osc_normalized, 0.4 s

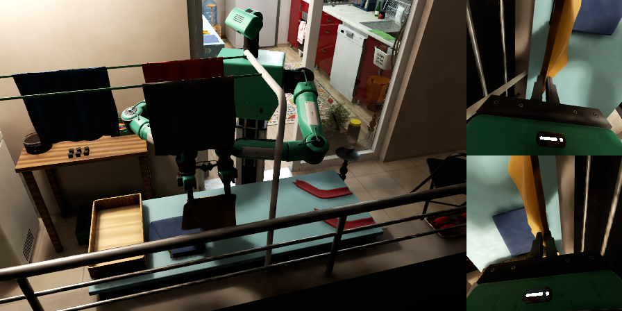R 668 -146 1038, 27 12 -96, 87 41 29, 7. L 607 -5 1038, 27 13 -96, -87 -40 -30, 7. Base. Camera 1677 205 2013, -80 -14 -58, -18 98 1

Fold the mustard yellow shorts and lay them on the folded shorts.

[0.228, -0.134, 0.010, 0.022, -0.049, 0.001, 0.90, 0.226, -0.135, 0.006, 0.020, -0.049, 0.003, 0.90, 0.000, 0.000, 0.000]
